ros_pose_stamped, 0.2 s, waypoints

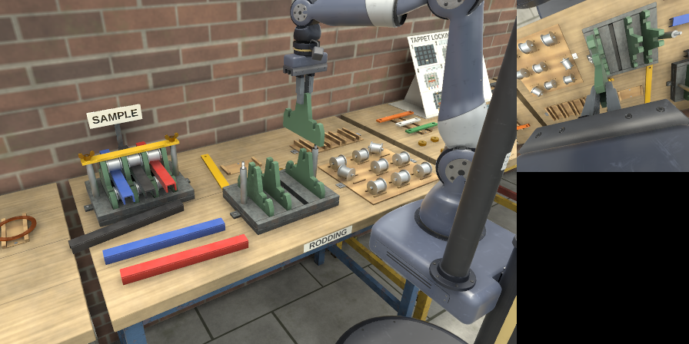R 451 178 279, -3 1 -100, 1 100 1, 14. Base. Camera -373 806 633, 75 -44 -50, -51 -86 0
pose: {position: {x: 0.4513, y: 0.1784, z: 0.2793}, orientation: {x: -0.003, y: -1.000, z: -0.004, w: 0.017}}
gripper: {position: 0.0140}
base: {forward: 0.0000, left: 0.0000, turn_left: 0.000}

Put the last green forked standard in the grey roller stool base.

pose: {position: {x: 0.4182, y: 0.2444, z: 0.1866}, orientation: {x: -0.003, y: -1.000, z: 0.002, w: 0.000}}
gripper: {position: 0.0000}
base: {forward: 0.0000, left: 0.0002, turn_left: 0.000}
